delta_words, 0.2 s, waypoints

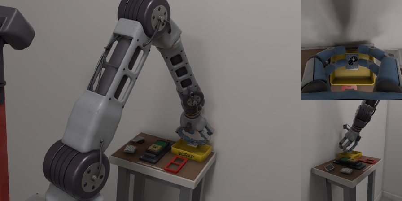R 221 632 1377, 23 86 46, 89 1 -45, 26, tips 18 -21 131, 18 21 131, -18 23 132, -18 -22 132. Camera 678, 3 34 94, 100 -8 0

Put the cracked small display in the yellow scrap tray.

R right 1 down 16 away 1 tipaway 0t500500500i500500499m500495497r500505497
